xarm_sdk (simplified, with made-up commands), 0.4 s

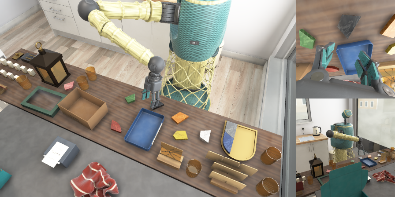R 661 -192 105, 29 -9 -95, 61 79 11, 71. Base. Camera 1332 -11 1002, -60 -17 -78, -25 97 -2
arm.set_servo_cartesian([660.8, -191.6, 104.6, 173.4, 16.3, 140.4])
arm.set_gripper_position(539)
base.move(0.0, 0.0, 0.0)

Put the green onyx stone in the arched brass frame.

arm.set_servo_cartesian([629.4, -299.8, 89.3, 178.9, 17.6, 132.7])
